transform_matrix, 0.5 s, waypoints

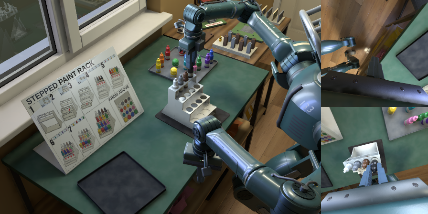R 424 -321 969, 1 1 -100, -65 -76 -1, 16. L 429 163 883, 0 0 -100, 96 -27 0, 0. Base. Camera 564 838 1766, -1 -75 -66, -100 2 0
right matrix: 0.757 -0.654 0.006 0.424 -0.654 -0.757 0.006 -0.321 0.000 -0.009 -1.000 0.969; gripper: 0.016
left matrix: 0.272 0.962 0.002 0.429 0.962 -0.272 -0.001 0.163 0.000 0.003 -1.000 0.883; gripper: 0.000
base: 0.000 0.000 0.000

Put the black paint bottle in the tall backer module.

right matrix: 0.757 -0.653 0.007 0.425 -0.653 -0.757 0.007 -0.321 0.001 -0.010 -1.000 0.937; gripper: 0.000
